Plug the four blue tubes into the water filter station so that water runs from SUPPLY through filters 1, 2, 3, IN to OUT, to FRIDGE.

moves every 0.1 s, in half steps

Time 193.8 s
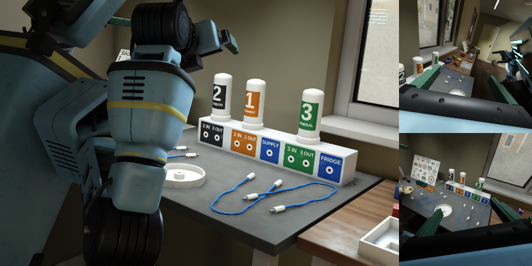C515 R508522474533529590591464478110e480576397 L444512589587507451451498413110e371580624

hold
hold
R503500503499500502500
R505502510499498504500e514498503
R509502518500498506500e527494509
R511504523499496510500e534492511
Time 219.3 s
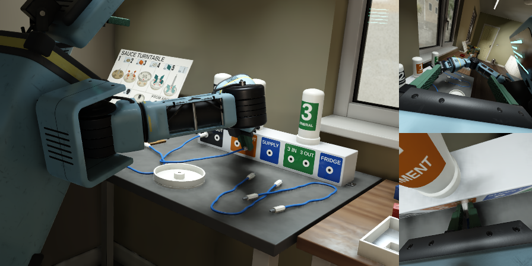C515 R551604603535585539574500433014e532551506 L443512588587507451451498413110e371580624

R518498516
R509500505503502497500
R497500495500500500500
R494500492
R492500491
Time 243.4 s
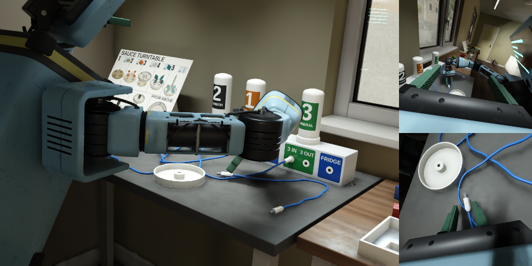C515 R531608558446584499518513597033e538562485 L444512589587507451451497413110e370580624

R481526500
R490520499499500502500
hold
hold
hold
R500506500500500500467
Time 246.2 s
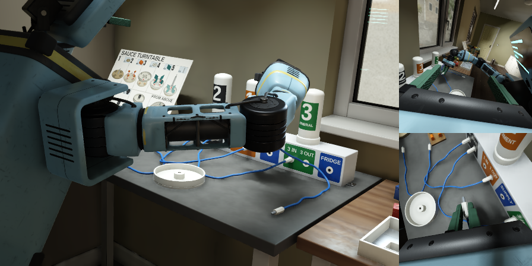C515 R545583572469584544583501556013e539553477 L444512589587507451451497413110e371580624

R544498513501536498500
R547504511501536498500
R550508508501536498500
R551510504500536500500
R551512500500536500500
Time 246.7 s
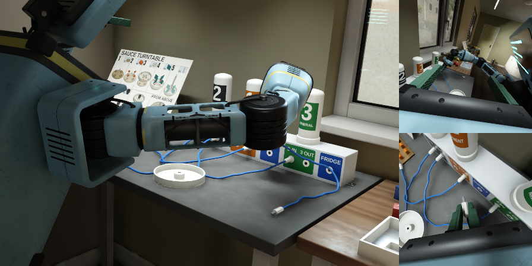C515 R558584575487585552597501524013e539552476 L444512589587507451451498413110e371580624

R550514496500536500500
R550514489500538500500
R550514483500538500500
R547516478501536498500
R546518471501536498500
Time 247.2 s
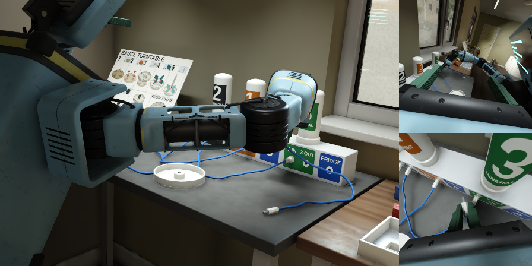C515 R572588571506585553599500488013e539553472 L444512589587507451451498413110e371580624

R546518465500536500500
R546518456500536500500e497500472
R546520450500536500500e498500468
R545524446498536499500e498506468
R544528443498536499500e497510470
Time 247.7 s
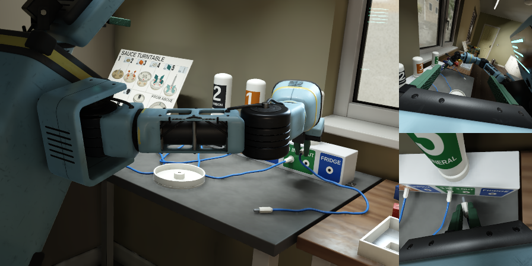C515 R583593560522585549591500458013e538554464 L444512589587507451451497413110e370580623

R545528447500536500500e497508472
R546530456500532500500e497508484
R539534473500524500500e501506498
R528532490500514500500
R515520499500506500500
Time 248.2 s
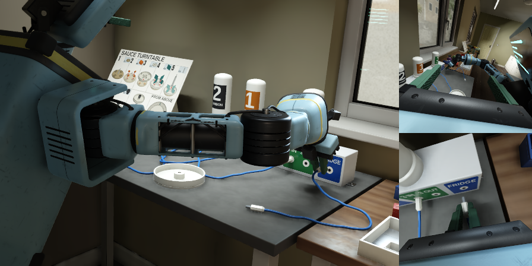C515 R595603549535585540575500434013e538556461 L444512589587507451451498413110e371580624

hold
hold
hold
R508502509
R514504515
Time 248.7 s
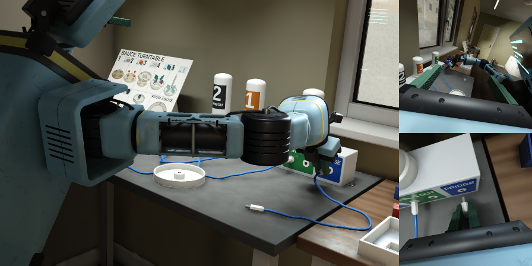C515 R597604550535585540574500433013e538556462 L444512589587507451451498413110e371580624

R513504517
R513502513
R513500513
R513500513
R510500514
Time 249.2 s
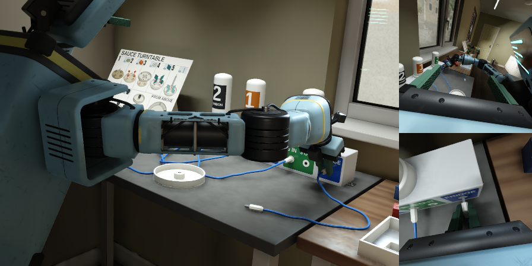C515 R600604553535585539574500433013e539557468 L443512589587507451451498413110e371580624

R513500517503500497500
hold
R514500515
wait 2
R504500506503500497500
R495500496
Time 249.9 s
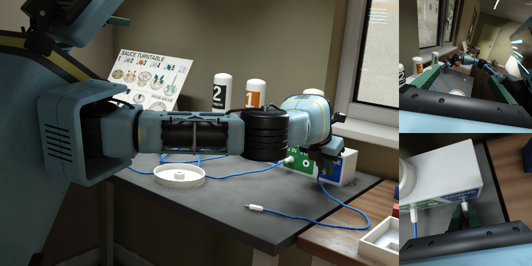C515 R600604553535585539574500433013e539557468 L443512589587507451451498413110e371580624

R493498496503500497500
R495496496503500497500
hold
R502500501
R506500506
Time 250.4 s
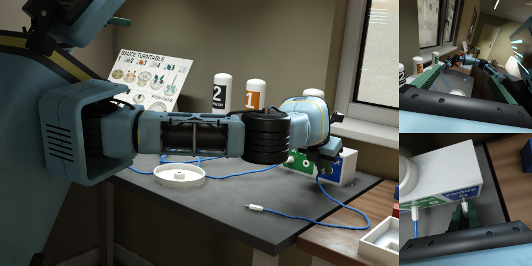C515 R599604553537584541574500433013e538557465 L444512589587507451451498413110e371580624

R509500511
R510500514
R514500515503500499500
R514500515
hold
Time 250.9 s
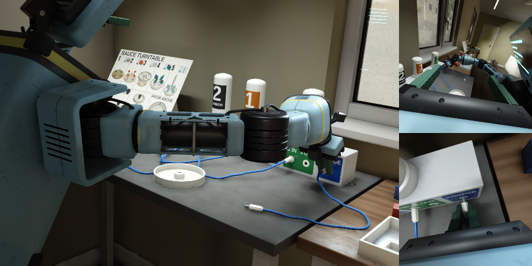C515 R600604553535585540575500434013e539557468 L443512588587507451451498413110e371580624

hold
R503500503
R496500494503502497500
R494504494497500501500
R496506494494500506500
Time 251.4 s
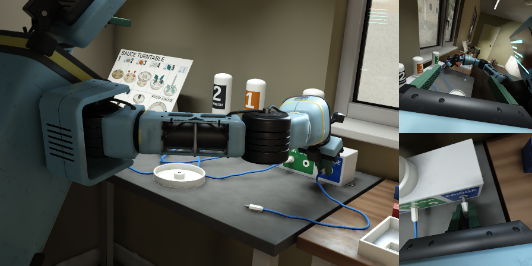C515 R599604553535585540575500433013e539557466 L444512589587507451451497413110e371580624

hold
R504502501
R508502507
R509500511
R511500512
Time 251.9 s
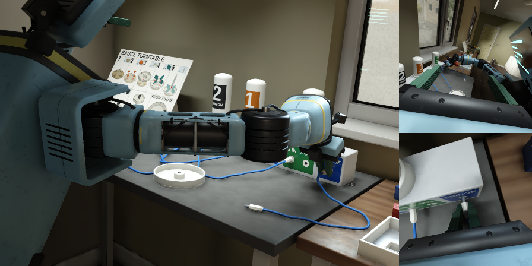C515 R600605553534586538574500433013e539557469 L443512589587507451451498413110e371580624

R514500515
R514500515
R514500515
hold
hold
R504500506
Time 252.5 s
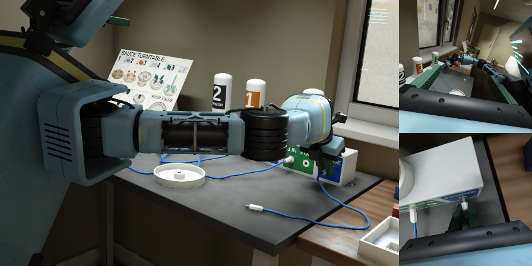C515 R600605553533587537574500433013e539557470 L443512588587507451451498413110e371580624

R496500494506500494500
R494496494512500489500
R496492494518500485500
R498492499515500488500
R501498503e500496494
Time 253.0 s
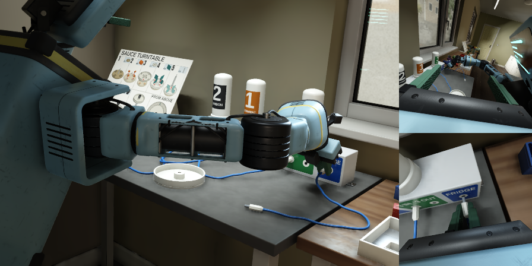C515 R599604552541579546574500433013e538558461 L444512589587507451451498413110e371580624

R506502508e501492509
R509500511
R511500512
R512498515503500499500
R515500513
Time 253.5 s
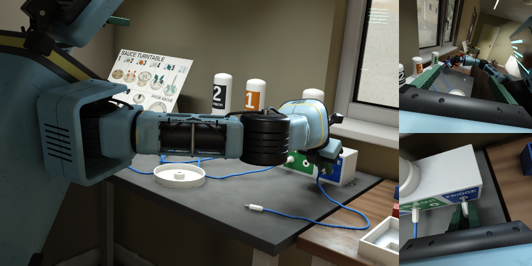C515 R600604553540579546574501433013e538557463 L443512588587507451451498413110e371580623

hold
hold
R503500503
R494500494501502498500
R492502491494500504500
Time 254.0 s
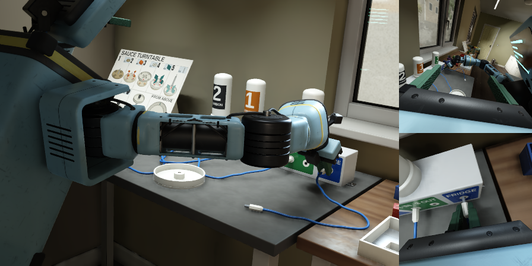C515 R600604553541579546574500433013e538557462 L444512589587507451451497413110e371580624

R496504494488500511500
R498504499485500514500
R500506500483500513500
R502504501489500509500
R503500503
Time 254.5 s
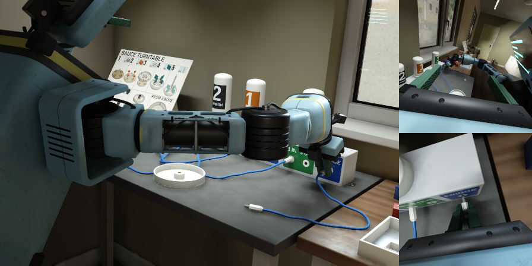C515 R599605553532588536574500433013e539556469 L444512589587507451451497413110e371580624

R506500506
R509500511
R511500512501500498500
R511500512
R509500509
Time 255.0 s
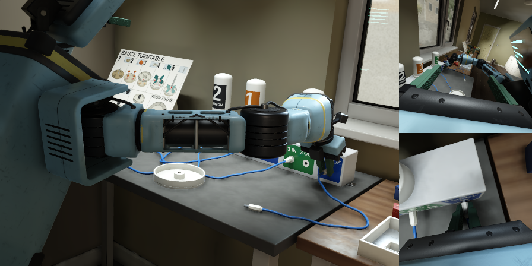C515 R601605555532588535575500433013e539556473 L443512589587507451451498413110e371580624

hold
hold
R511500512503502497500
R513500517506502496500
R515500518
R514498515
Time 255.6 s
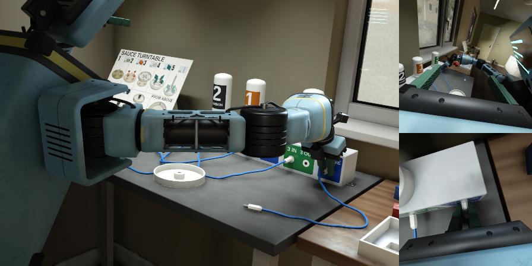C515 R602605556533587536574500433013e539556474 L443512589587507451451498413110e371580624

R514498515
R514498515503500497500
hold
hold
R508500509503500497500
R501500503501500498500
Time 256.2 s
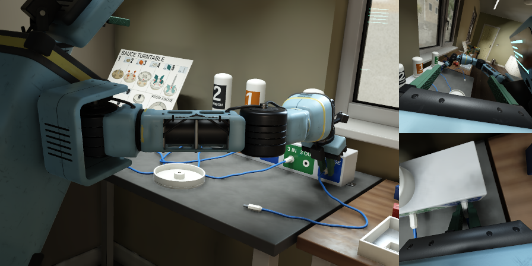C515 R602605556532588536574500433013e539557474 L443512589587507451451498413110e371580624

R498500499500500500500
hold
R497500501
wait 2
R497500501500500500517
R499502502
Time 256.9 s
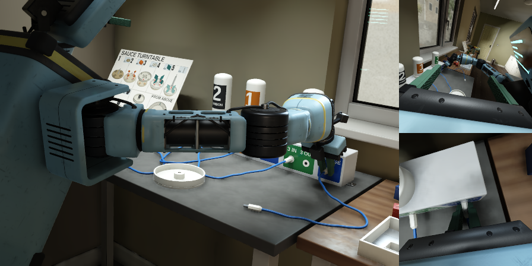C515 R602605556532588536574500433013e539556474 L444512589587507451451497413110e371580624

hold
hold
hold
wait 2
R494482492
R486462485
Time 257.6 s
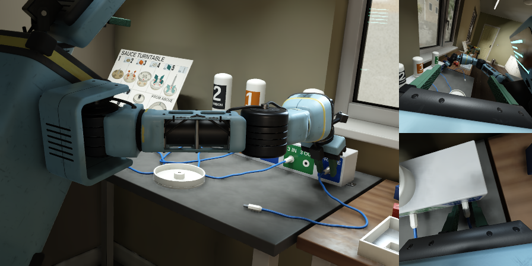C515 R601604555532588536574500433030e539556473 L444512589587507451451497413110e371580624

R478444476
R472438470
R466446461
R463460458
R468474464e490492454
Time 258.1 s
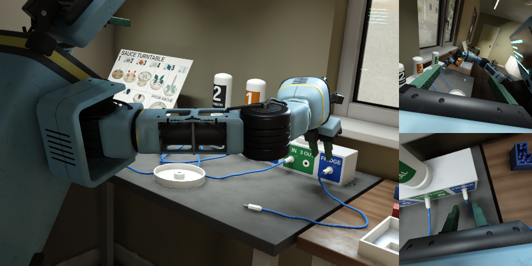C515 R593590546532587536574500433030e538553460 L444512589587507451451497413110e371580624

R478482476
R489490488
hold
hold
hold
R500500500
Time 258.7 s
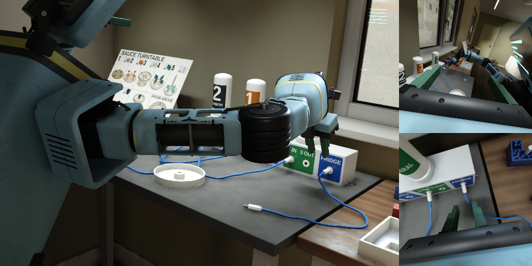C515 R590588543532588536574500433030e537552456 L444512589587507451451497413110e371580624

R500492500e500502500 L500492500e491490503
R500480500e500498500 L499480497e482474504
R501468498e499488502 L497468497e480460504
R500458500e499482502 L498458499e482452503
R500448500501500498500e501478504 L500450500503500499500e485444501
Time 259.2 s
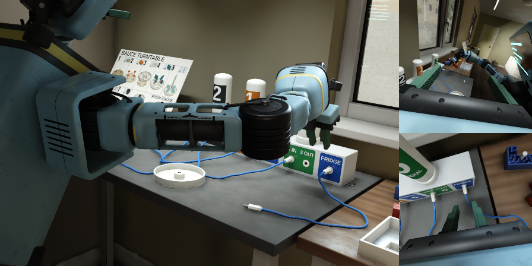C515 R590581543532588536574500433030e537550457 L443505588587507451451497413110e367572624

R500448500e499472504 L501450498e485444499
R500456500502500501500e499468504 L499456497e486452497
R500460500e497468503 L498460499e487456496
R500456500e497464503 L500456500e489452496
R500456500e497464503 L500458500e489454494
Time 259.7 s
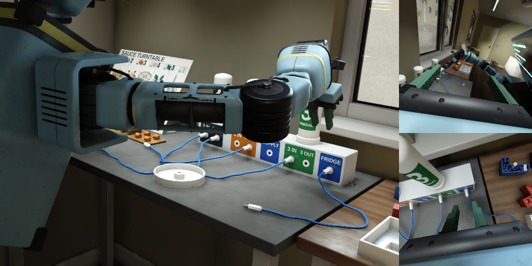C515 R590567543532587537575501433030e536541458 L443492588587507451451499413110e364557624

R500458500e497464503 L498460499e487454494
R500458500e495464503 L498458499e487452494
R498462499501500498500e496464501 L498462499e488456492
R500462500e494464500 L501462498e487456489
R500456500e494460504 L501458498e485450489
